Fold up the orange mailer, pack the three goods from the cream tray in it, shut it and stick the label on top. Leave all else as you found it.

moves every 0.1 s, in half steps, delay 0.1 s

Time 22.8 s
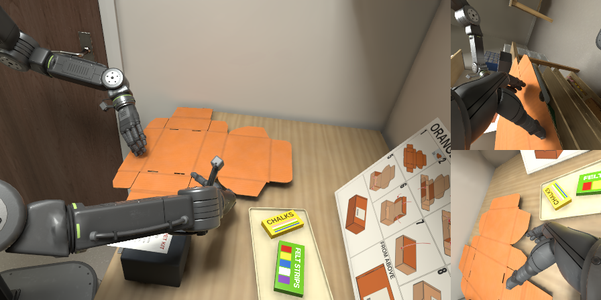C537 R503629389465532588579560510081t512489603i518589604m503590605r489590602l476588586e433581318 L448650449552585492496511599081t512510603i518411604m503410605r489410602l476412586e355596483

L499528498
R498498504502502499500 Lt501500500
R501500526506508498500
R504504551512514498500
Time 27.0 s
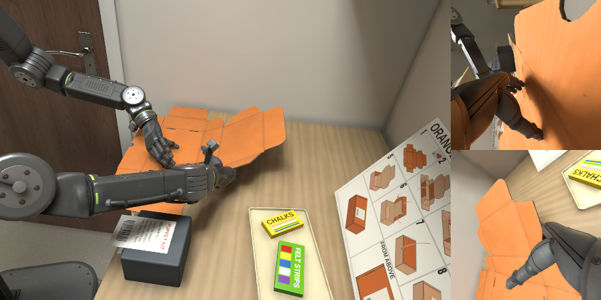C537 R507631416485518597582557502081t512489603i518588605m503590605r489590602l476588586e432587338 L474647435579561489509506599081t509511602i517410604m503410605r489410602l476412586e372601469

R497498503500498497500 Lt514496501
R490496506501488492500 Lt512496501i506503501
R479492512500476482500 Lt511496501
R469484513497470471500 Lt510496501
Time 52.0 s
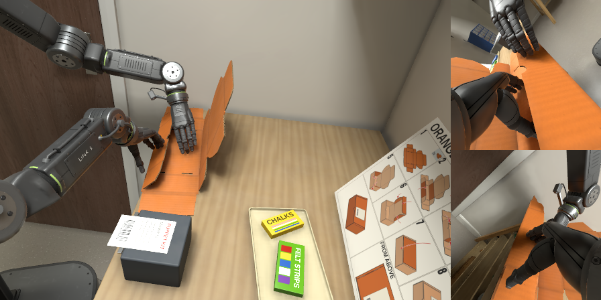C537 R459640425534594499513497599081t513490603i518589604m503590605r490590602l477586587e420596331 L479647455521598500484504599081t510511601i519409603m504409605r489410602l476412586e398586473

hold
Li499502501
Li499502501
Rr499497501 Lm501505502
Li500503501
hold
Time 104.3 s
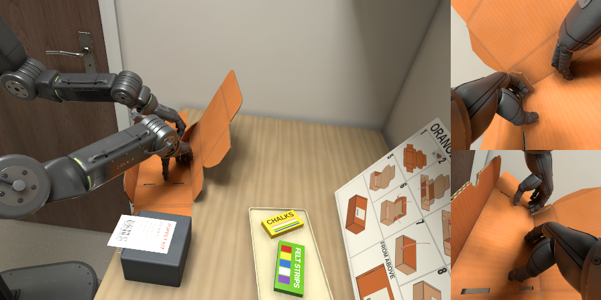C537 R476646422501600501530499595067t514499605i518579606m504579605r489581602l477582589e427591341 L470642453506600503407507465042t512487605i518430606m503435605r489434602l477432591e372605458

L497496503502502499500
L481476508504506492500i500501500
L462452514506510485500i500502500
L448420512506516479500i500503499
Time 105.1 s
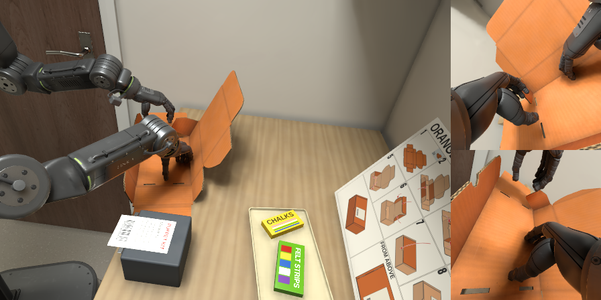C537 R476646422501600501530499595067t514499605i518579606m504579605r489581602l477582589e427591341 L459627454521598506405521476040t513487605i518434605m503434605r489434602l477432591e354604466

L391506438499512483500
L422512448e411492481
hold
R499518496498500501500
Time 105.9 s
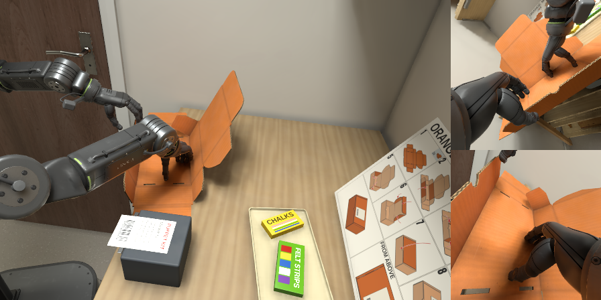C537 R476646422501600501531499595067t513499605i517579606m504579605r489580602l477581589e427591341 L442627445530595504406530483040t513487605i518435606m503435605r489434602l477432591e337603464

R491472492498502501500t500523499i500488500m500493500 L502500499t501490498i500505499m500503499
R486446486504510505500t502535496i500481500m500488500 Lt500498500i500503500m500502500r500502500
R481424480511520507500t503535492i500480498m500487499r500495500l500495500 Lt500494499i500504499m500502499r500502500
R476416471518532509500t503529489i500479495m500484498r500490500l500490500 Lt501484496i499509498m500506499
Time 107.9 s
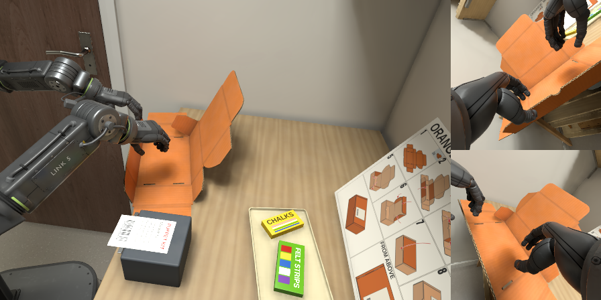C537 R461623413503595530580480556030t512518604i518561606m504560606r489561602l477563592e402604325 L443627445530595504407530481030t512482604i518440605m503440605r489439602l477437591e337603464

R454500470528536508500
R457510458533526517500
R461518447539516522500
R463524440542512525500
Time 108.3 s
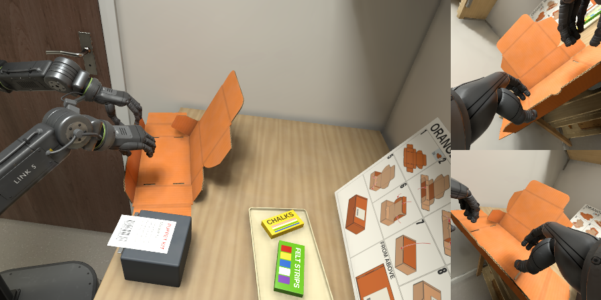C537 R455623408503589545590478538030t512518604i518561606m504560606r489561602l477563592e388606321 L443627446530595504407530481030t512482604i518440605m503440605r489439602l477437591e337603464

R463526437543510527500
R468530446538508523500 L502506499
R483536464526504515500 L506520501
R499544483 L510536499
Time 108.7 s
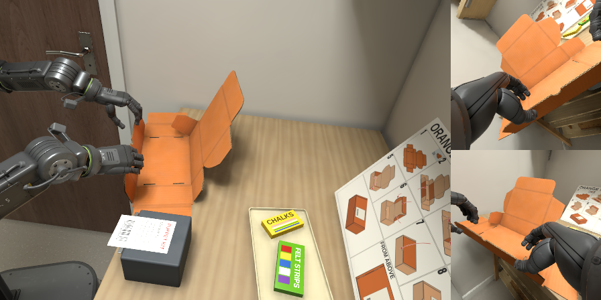C537 R449628400495578562594483530030t512518604i518561606m504560606r489561602l477563592e380603309 L443628445530595504407531481030t512482604i518440605m503440605r489439602l477437591e337603463

R510548497 L513544503
R514550501501500502500 L515548503
R514548501 L514548504
R513540500 L511542501
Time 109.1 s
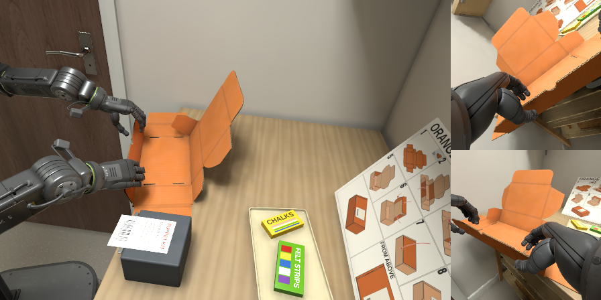C537 R451635400494577564594483529030t512518604i518561606m504560606r489561602l477563592e382603309 L446635446530595504407530481030t512482604i518440605m503440605r489439602l477437591e338604462

R507526499 L506528501
hold
R500504500
hold
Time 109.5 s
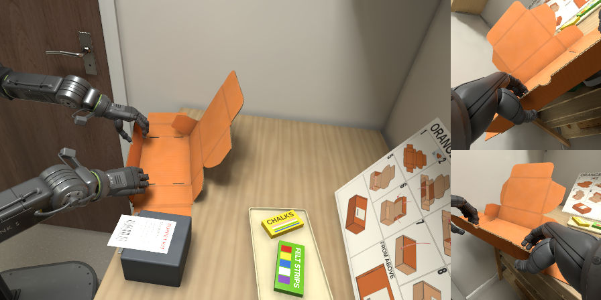C537 R453639400493577564594483529030t512518604i518561606m504560606r489561602l477563592e383603309 L447639446530595504407531481030t512482604i518440605m503440605r489439602l477437591e339604461

hold
hold
hold
L497498500
R497498500 L496496501
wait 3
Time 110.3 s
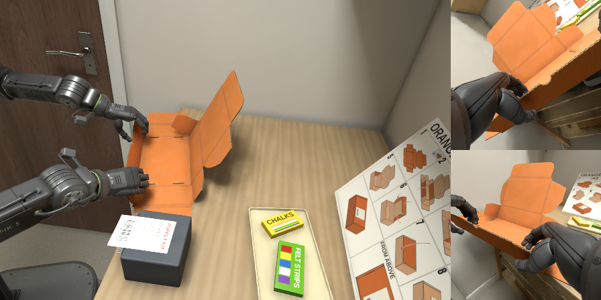C537 R452639400494577564594483529030t512518604i518561606m504560606r489561602l477563592e383603310 L446638446530595504407530481030t512482604i518440605m503440605r489439602l477437591e338604461

Rt500502500i500497500m500497500r500498500l500499500 Lt500498500i500503500m500502500r500503500l500503500
Rt500505500i500494500m500494500r500495500l500496500 L497500500t500495500i500506500m500505500r500506500l500506500
R496498498500500497500i500494500 L497500500502500499500
Rt500505500i500494500m500494500r500495500l500496500 L497500500500500497500t500496500i500506500m500505500r500506500l500505500
Rt500504500i500494500m500494500r500495500l500495500 Lt500497500i500506500m500505500r500506500l500505500
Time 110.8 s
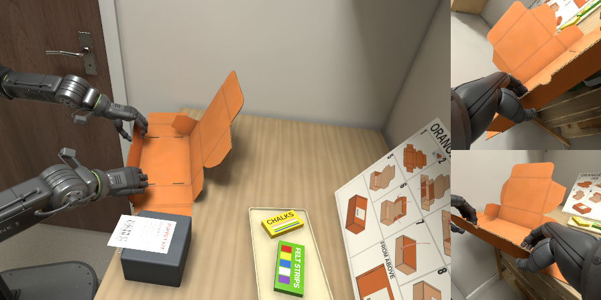C537 R452639400494577564594483529020t513522604i518555606m504555606r489557602l477560592e383603309 L446639446531595504407531481021t512478604i517445606m503444605r489445602l477442591e338604461

R497500500t500504500i500494500m500494500r500495500l500495500 L497498500500500497500t500497500i500506500m500505500r500506500l500505500
Rt500504500i500493499m500494499r500495500l500494500 Lt500497500i500506500m500505500r500506500l500505500
R497500500500500497500t500504500i500493499m500494499r500495500l500494500 Lt500496500i500506500m500505500r500506500l500504500
Rt500504500i500494500m500494500r500495500l500494500 L497500500t500496500i500506500m500505500r500506500l500504500
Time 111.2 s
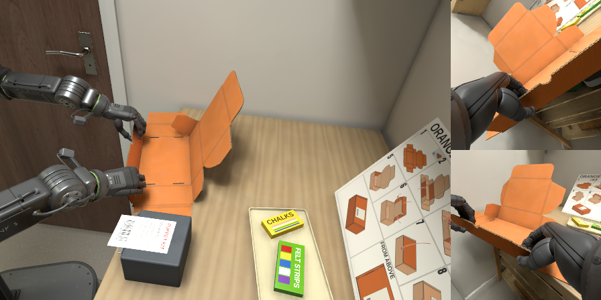C537 R452639400494577564594482529008t513527604i518548605m504548605r489551602l477553592e383603309 L446638446532595504407532481011t513475604i518452606m503450605r489451603l477448591e338604461

Rt500505500i500496500m500495500r500495500l500494500 Lt500496500i500506499m500505500r500506499l500504500
Rt500505500i500497500r500495500l500494500 Lt500496500i500504499m500505500r500500499l500504500
Rt500502499m500499499r500493500l500493500 Lt500496500m500505499l500504500
Rt501508497i499495498m500498498r500492500l500493499 Lt500498499m500501499r500501500l500507500
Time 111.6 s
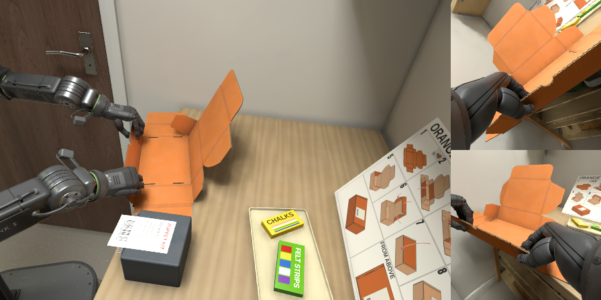C537 R452639399495577564594481529001t513530605i518544606m504543606r489545602l477546592e382603309 L446639446532595504407532481002t513471604i518457605m503456606r489455602l477453591e338604461

Rt501513495i499492497m500497498 Lt501493498i500505499m500501499r500501500l500507500
R497500503500502500500t502515494i499492496m500496498r501498499 L500500503500502500500t501488495i499508497m500502498
R496498508500504500500t502515494i499492497r501497499l500499500 L504498507500504500500t502486495i499508497r501502499l501501500
R493498516500508500500m500497499 L508498516499508498500t501485495i499508497m501503499l502502499
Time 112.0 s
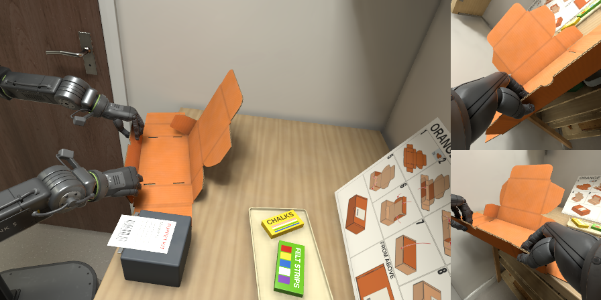C537 R452639400496577564594481529000t513531604i518542605m504542605r489541603l477540591e382603310 L446639446532595504407532482000t513470604i518459605m503457604r489456602l476458592e338604462

R491498526500512500500r500497499 L512498527499512498500
R489500533500518500500t501514495r501497498 L518500534499516498500l501502499
R488500539500520500500r501497498e445518575 L521500540500520500500t502485495i499507497m500502499
R488500542500522500500e448516575 L525500542500522500500
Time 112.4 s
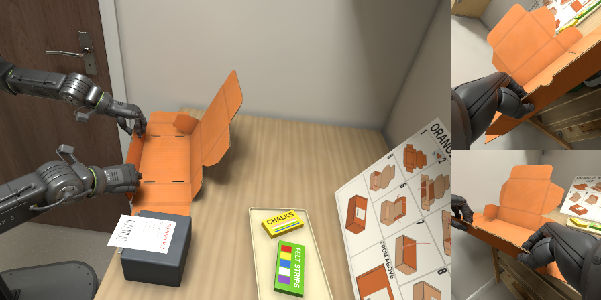C537 R451639403500577564596481523000t513531604i517542605m503542605r489540602l477540592e375606319 L448639450532595502406532488000t512470604i518460605m504458605r490457602l476457592e341601470

R488500544500522500500e457512570 L524500545500522500500
R489498540500522500500e461508566 L523500540500520500500
R490498537500520500500e468504561 L522500536500518500500
R492498530500516500500e474502550 L519498529500514500500
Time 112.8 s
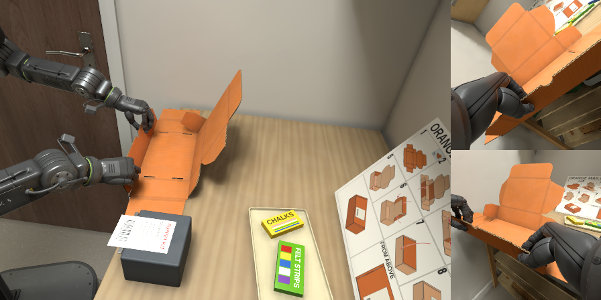C537 R450639410507577564598481511000t512531604i517542605m503542605r490540602l477540592e368608329 L452639457532595498405532500000t512470604i517460605m504458604r490457602l476457592e346596482

R494498524500512500500e484500537 L514500523499510498500
R496498514 L507500515
R498500507
R498500501
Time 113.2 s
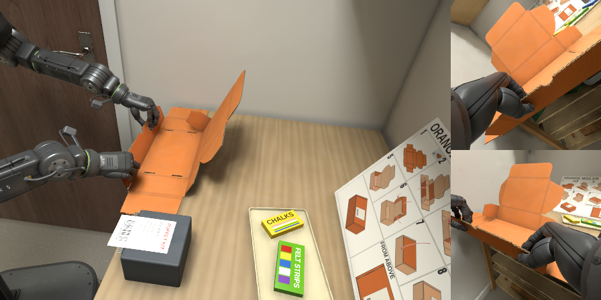C537 R449639414511577563598481505000t512531604i517542605m503542605r490540602l477540592e366608333 L454638461532595496405532505000t512470604i517460605m504458604r490457602l476457592e348593487

hold
hold
Rt501508498i500496499m500499500r500499499 Lt501492498i500503499m500501500r499500500l501501500
Rt500499500i500499500m500499500r500499500 Lt500499500i500499500m500501500r500501500l500501500
Ri500501500m500501500r500501500l500501500 Lt500501500m500499500r500499500l500499500
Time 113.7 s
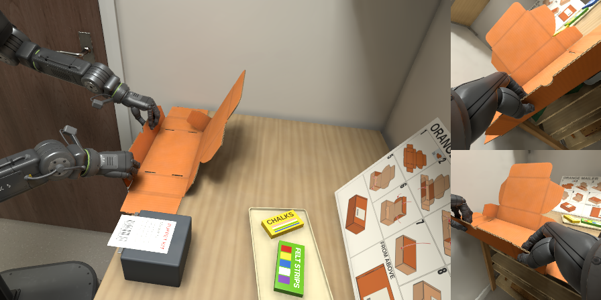C537 R449639414511577563598481505000t512530605i517543606m503542605r489540602l477540592e366608334 L454638461532595496406532505000t512471605i517460605m504458605r490457602l476457592e348593487

Rt500499500i500502500m500502500r500502500l500502500 Lt500501500i500498501m500498500r501498500l500498500
Rt500499500i500505501m500503500r500503500l500503500 Lt500502500i500497501m500497500r500497500l500497500
Rt500498499i500505500m500504500r500504500l500504500 Lt500502499i500496501m500496500r500496500l500496500
Rt500492499i500515499m500511500r501508500l499512500 Lt500508499i500485500m500490500r500490500l500491500
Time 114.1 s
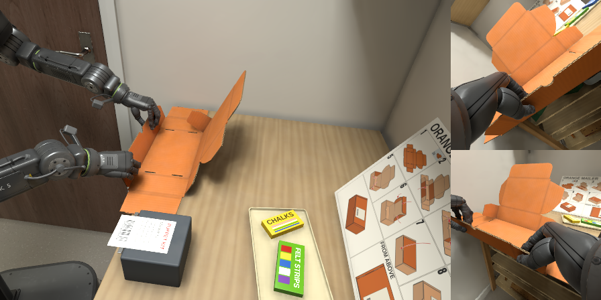C537 R449639414511577563598481505004t512527605i517543606m503545605r489543602l477543592e366608334 L455639461532595495406532505004t512474605i517458605m504455605r490454602l476455592e348593487

Rt500487500i500519499m500514500r500517500l499518500 Lt500512499i500481500m500489500r500486500l500483500
Rt500483500i500520499m500517500r500520500l499519501 Lt500516500i500479499m500486500r500483501l500483500
Rt500482500i501520499m500517500r500521500l500519501 Lt501517501i500480500m500484501r500482501l500482500
Rt500482500i501518500m500518500r500520500l500520499 Lt501518500i500481500m500482501r500481500l500484499
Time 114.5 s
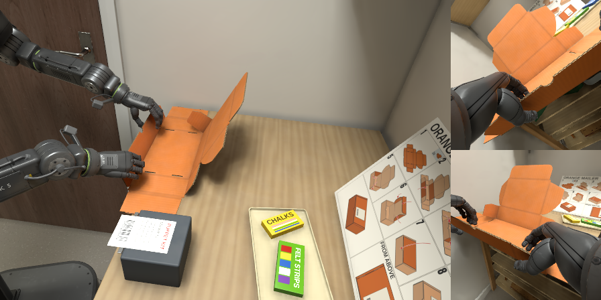C537 R449639414511577563598481505040t512511604i517565605m503563605r490563602l476564593e366608334 L455639461532595495406533505038t512489604i517436605m504440605r490436603l476436592e348593487

Rt500482500i501518500m500519501r500517501l501518496 Lt501516501i501481500m500479501r500482500l500484497
Rt501484499i500517500m500520500r500519500l501514495 Lt500516498i501484499m500479500r499481499l501486496
Ri500512499m500515500r500512499l501510495 Li500489499m500483499r500488500l501489496
Ri500507499r500509499l500507496 Li500494499r500493500l500492496
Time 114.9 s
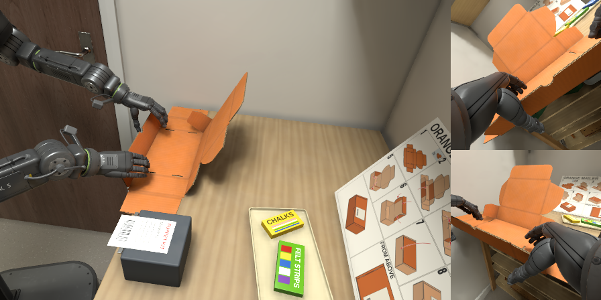C537 R449639414511577563598481505081t513491604i518587605m503586606r490586603l477584588e366608334 L455639461532595495406533505080t513508604i518415605m504415606r490414602l477417588e348593487

Li500496499r500496500l499495497
Rr500503500l500501499 Lm500498500
Rl500499501
hold
hold
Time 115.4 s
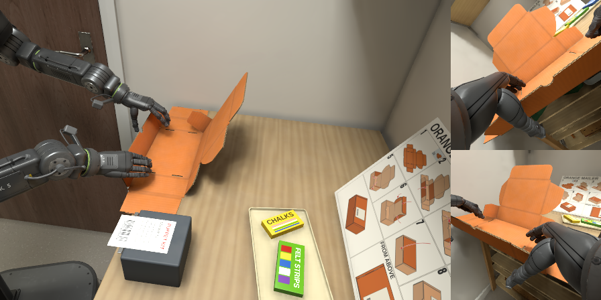C537 R449639414511577563598481505081t513490603i518589604m503589605r489590602l477587586e366608334 L455639461532595495406533505081t513510603i518411604m504410605r490410602l477415587e348593487

Rl500501499
hold
hold
hold
R494488499 L493484498
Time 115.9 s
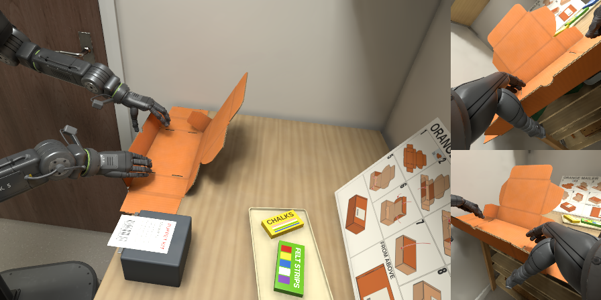C537 R449639414511577563598481505081t513490603i518589604m503589605r489590602l477585587e366608334 L455639461532595495406533505081t513510603i518411604m504410605r490410602l477415587e348593487

R486468499e504500483 L482462500500498500500
R477448501500498500500e510500471 L474442501501498502500
R474436501500496500500e518500462 L473432502503498503500
R481438493e528498458 L496438498503504510500
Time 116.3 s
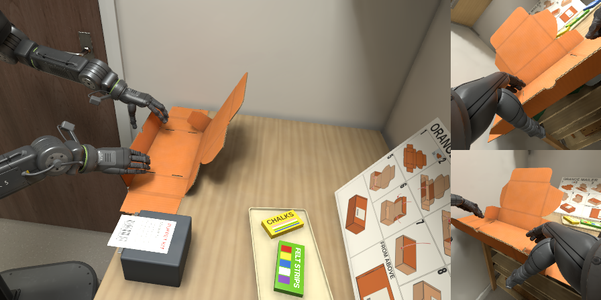C537 R447634414511577563598481505081t513490603i518589604m503589605r489590602l477585587e367608330 L452633461532595496405532504081t513510603i518411604m504410605r490410602l477414587e345591489

R499452477496500501500e540498454 L532452494507512520500l500498499
R518468459493504504500e545496452 L566466492507518530500
R535482442488508505500e545496457 L586474488511524538500
R547492432487510506500e540494461 L593486487510530534500
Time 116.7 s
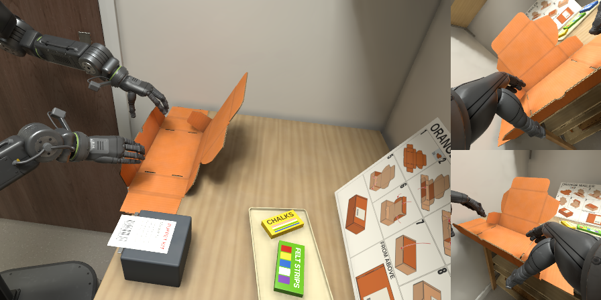C537 R447627411511578561598482506081t513490603i518589604m503589605r490590602l477585587e373607323 L457626461521598497403521510081t513510603i518411604m504410605r490410602l477413586e359587494

R551494426485512507500e537494466 L594500484508538522500
R554496434486512509500 L582514483506544508500
R566498448487512513500 L564522486504546499500
R577502464489512517500 L544526490505548493500
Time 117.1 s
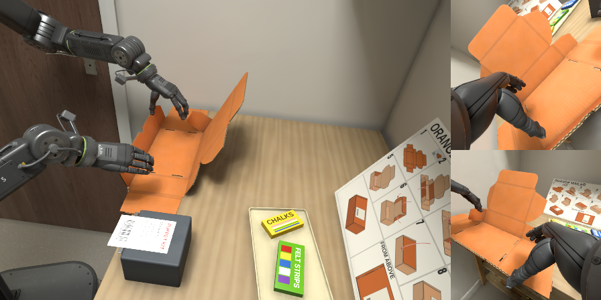C537 R455626400511583554599487501081t513490603i518589604m503589605r490590602l477585587e380606319 L471627458508600499405508531081t513510603i518411604m504410605r490410602l477412586e377584493

R585504473490512522500 L528526493506548492500
R589504478491512523500 L516526494505548491500
R589504478491512523500 L512524495505546491500
R585510481492512525500 L508524494505546491500
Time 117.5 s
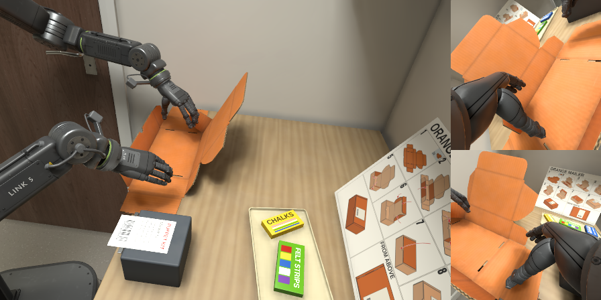C537 R469627396504587549600498495081t513490603i518589604m503589605r490590602l477585587e393606323 L476631457512599499417510555081t513510603i518411604m504410605r490410602l477412586e382582493

R579524489495508525500 L508524494505548491500
R573542494499506527500 L508524494505548491500
R568554500500502528500 L508526494507548489500
R554550502501500523500 L508528491508546488500
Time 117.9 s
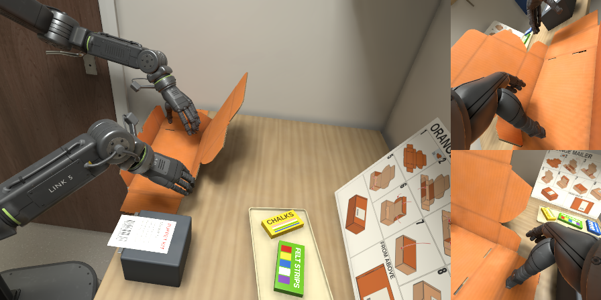C537 R481632394493588547599513490081t513490603i518589604m503589605r490590602l477585587e404603328 L477635456516599498435512575081t513510603i518411604m504410605r490410602l477412586e386581491

R533532501 L506530492508546488500
L505532491510546487500
L505532491510546487500
R499498498500502500500 L502532490508540488500
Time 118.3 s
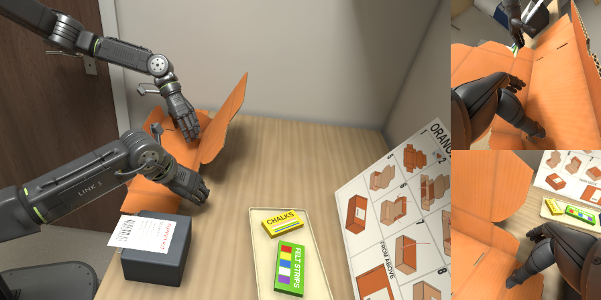C537 R487637394486587547597521491081t513490603i518589604m503589605r490590602l477585587e409602331 L479640455522598498456512589081t513510603i518411604m504410605r490410602l477412586e391583487

L502530493
L500530497
L499530498
L497524500
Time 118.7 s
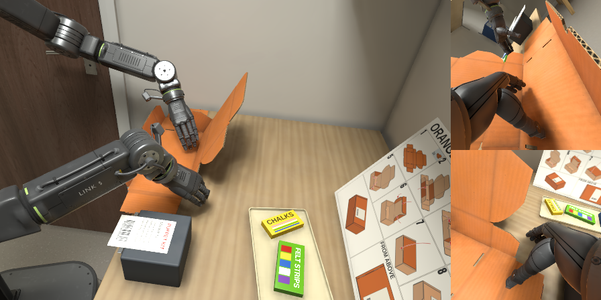C537 R487637394486587547597521490081t513490603i518589604m503589605r490590602l477585587e409602331 L480645454526597497470511595081t513511603i518411604m504410605r490410602l477412586e394583483

hold
hold
L501520504t503498501
hold
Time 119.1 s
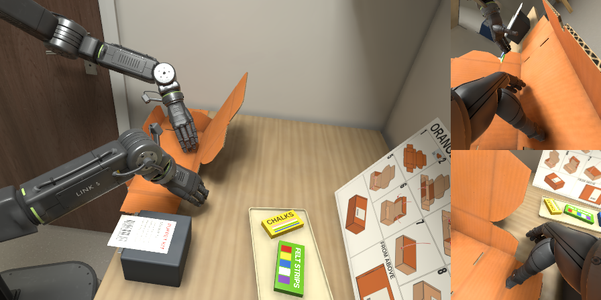C537 R486637394486587547597521490081t513490603i518589604m503589605r490590602l477585587e409602331 L480646454526597500470508595081t510512602i518411604m504410605r490410602l477412586e394583482

Lt504497501
Lt504495502
hold
Lt504494502
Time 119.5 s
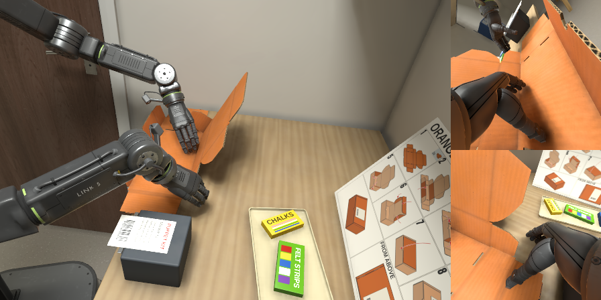C537 R487637394486587547597521490081t513490603i518589604m503589605r490590602l477585587e409602331 L480646454525597501469507595081t511513602i518411604m504410605r490410602l477412586e395583482

R502502506 Lt505493502
R504502507
Lt505492502
Lt505492502
Lt505492502
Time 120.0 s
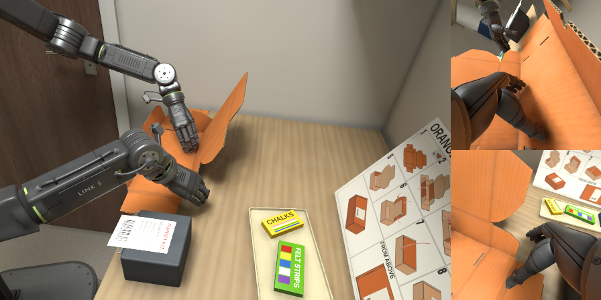C537 R487637395486587547597521490081t513490603i518589604m503589605r490590602l477585587e409602332 L480646454525597501469507595081t512512602i518411604m504410605r490410602l477412586e395583482

hold
Lt505495501
hold
Lt506496501
L497518503
R499504508
R494508521503500500500e500500500
R487514534507500499500e502498499 Lt506495501
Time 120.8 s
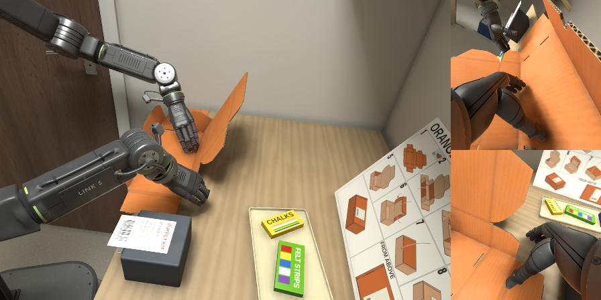C537 R487638395486587548597521490081t513490603i518589604m503589605r490590602l477585587e409602332 L480646454525597501470507595081t512512602i518411604m504410605r490410602l477412586e395583482

R485518541509502498500e502498499
R482518541509502498500e495502504
R477512532
R472506523
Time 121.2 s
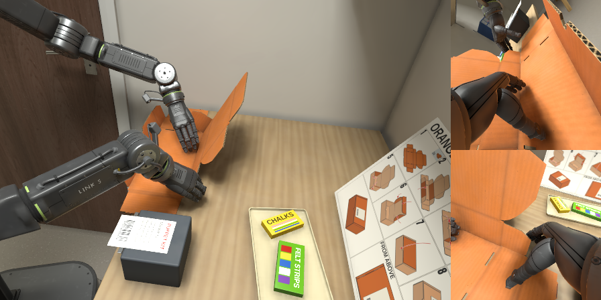C537 R484640401488585551597520490081t513490603i518589604m503589605r490590602l477585587e409602332 L480646454525597501470507595081t512512602i518411604m504410605r490410602l477412586e395583482

R470502514500500497500
R468502511 Lt507495501
R469504510
R468502511500500497500
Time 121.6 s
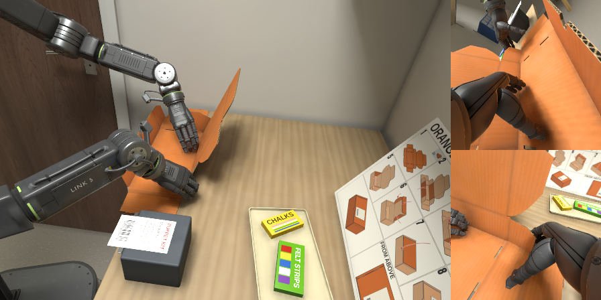C537 R479640403489585552598519490081t513490603i518589604m503589605r490590602l477585587e405603332 L480646454525597501470507595081t512512602i518411604m504410605r490410602l477412586e395583482

R468504511
R472502510500500497500
hold
R491502505
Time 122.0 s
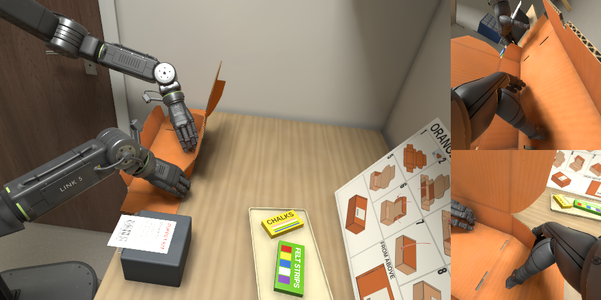C537 R474640404490585552598517490081t513490603i518589604m503589605r490590602l477585587e401605332 L480646454525597501470507595081t512511602i518411604m504410605r490410602l477412586e395583482

hold
Lt508495501l499499500
hold
Lt507495501
hold
R501502502 Ll498499499
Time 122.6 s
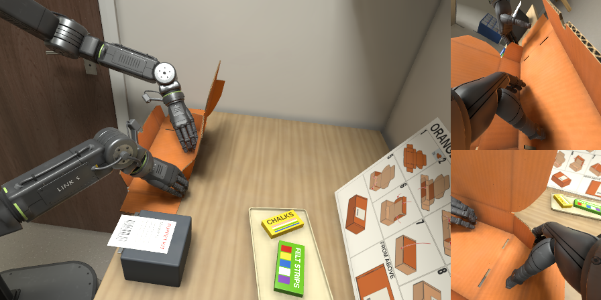C537 R474640404490585552598517490081t513490603i518589604m503589605r490590602l477585587e401605332 L480646454525597501470507595081t512511602i518411604m504410605r490410602l477413586e395583482

R501504502
Lt506495501
Ll498498499
R501502502
Ll498497498
Lt506495501
hold
Ll498497498
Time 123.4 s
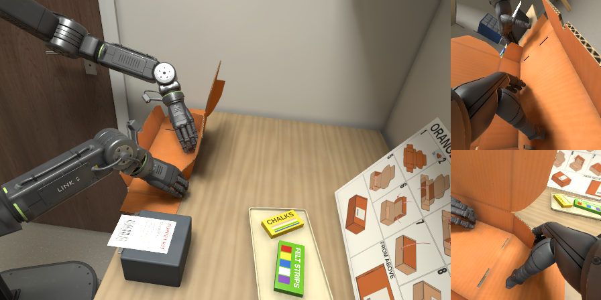C537 R474641404490585552598517490081t513490603i518589604m503589605r490590602l477585587e401605332 L480646454525597501470507595081t512511602i518411604m504410605r490410602l476413586e395583482

hold
Ri500499500 Lt505495501
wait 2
Ri500502499
hold
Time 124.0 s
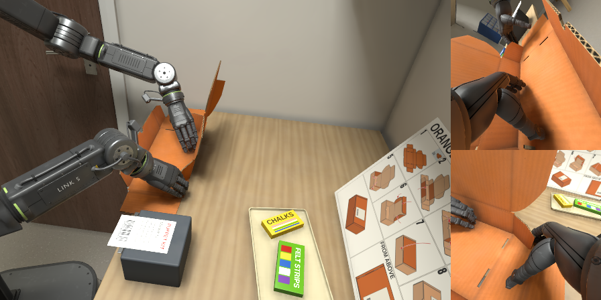C537 R474641404490585552598517490081t513490603i518586605m503589605r490590602l477585587e401605332 L480646454525597501470507595081t511511602i518411604m504410605r490410602l476413586e395583482

Ri500504499
Ri500505498 Ll498497498
R500502503499500498500i500505498
R490506513495500491500e496502495 Lt505495501l499497498
R479512525493500482500e492502494
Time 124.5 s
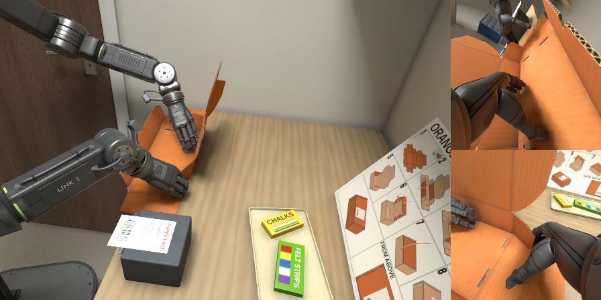C537 R474641405491585551598516490081t513490603i517589604m503589605r490590602l477585587e401605332 L480646454525597501470507595081t512511602i518411604m504410605r490410602l476412586e395583482

R467516535492500475500e488504495
R463518544490500472500e486504502 Ll499497498
R468516561483498480500i501503499e497504534
R479514578475498489500e512500571 Ll499498498
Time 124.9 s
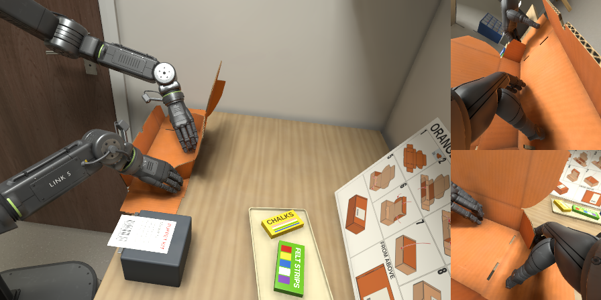C537 R469643410503589546599502489081t513490603i517590604m503589605r490590602l477585587e399606332 L480646454525597501470507595081t511511602i518411604m504410605r490410602l476411585e395583482

R496510582469498497500e526492590
R509506573467500501500e537486594 Ll500501500
R521502563467500504500
R525500555470500504500i502498500e551472580
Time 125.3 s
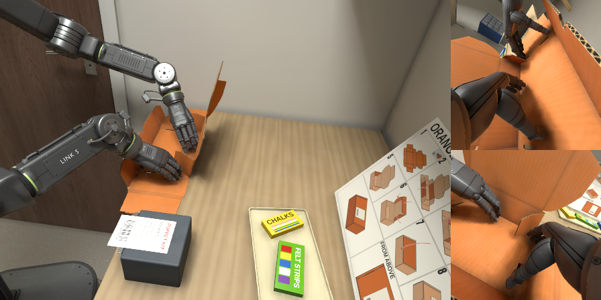C537 R469645421504595531599500489081t513490603i517592603m503589605r490590602l477585587e404604346 L480646454525597501469507595081t512511602i518411604m504410605r490410602l477413586e395583482

R519500539477500504500e542474556 Ll500499499
R511500519i501499500
R502498483500498500500i501500501e509500474
R493496451512498498500e493514430
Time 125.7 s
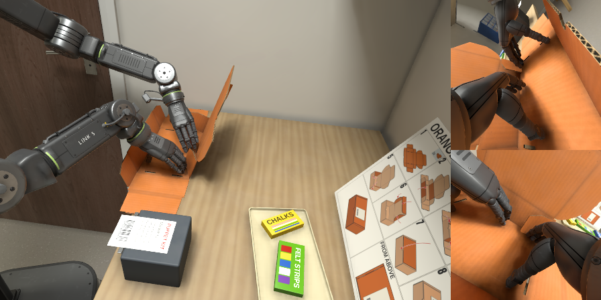C537 R471645425503598522599500489081t513490603i518589604m503589605r490590602l477586587e409601352 L480646454525597501469507595081t512511602i518411604m504410605r490410602l477415587e395583482

R488496424522500498500e478520399
R484496412524500498500i500501500
R479496406523500499500i499501500 Lt505494502
R472494401520500499500e443512388
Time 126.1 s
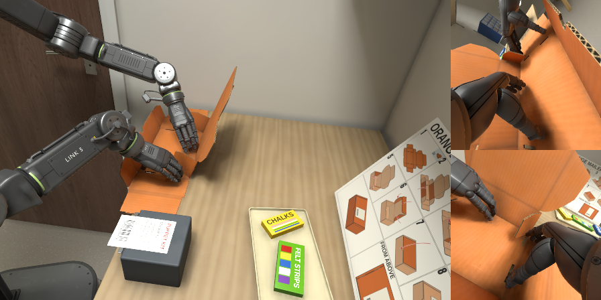C537 R468644413504594533599500489081t513490603i519589604m503589605r490590602l477586587e405604336 L480646454525597501469507595081t512511602i518411604m504410605r490410602l477415587e395583482

R468492396517500499500
R465492399516500497500
R456494425511500488500
R444494461505500478500
